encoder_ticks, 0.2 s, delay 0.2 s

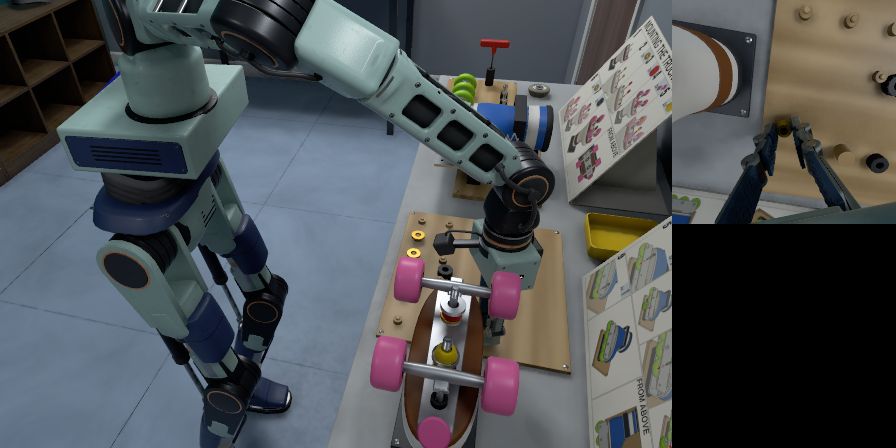R joints -135 -73 -136 82 -61 50 0, 570 -172 32, 1 0 -100, -33 95 -1, 22. Torso joints 439. Base. Camera 462 -741 684, -17 76 -63, 98 18 -4
513,1212,500,2982,1355,2613,2050,22,439,0,0,2048

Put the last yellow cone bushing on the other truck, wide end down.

550,1295,555,3019,1403,2675,1934,0,438,0,0,2048
